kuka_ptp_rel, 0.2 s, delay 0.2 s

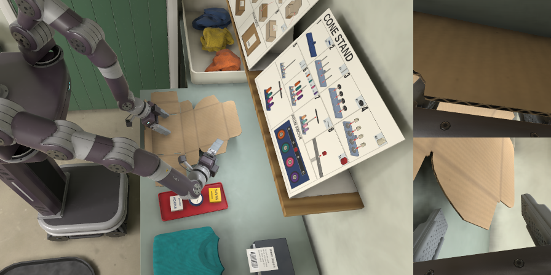R joints 12 110 -18 47 -84 -65 132, 679 -118 65, 54 80 -26, 13 22 97, 94. L joints -26 31 79 58 39 -30 -12, 483 57 21, 65 3 -76, -5 100 0, 80. Torso joints 755. Base. Camera 509 -706 1075, 11 54 -83, 99 -10 7

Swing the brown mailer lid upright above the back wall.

R: PTP_REL {A1 -2.00, A2 -2.18, A3 0.44, A4 2.95, A5 2.39, A6 0.52, A7 -1.71}
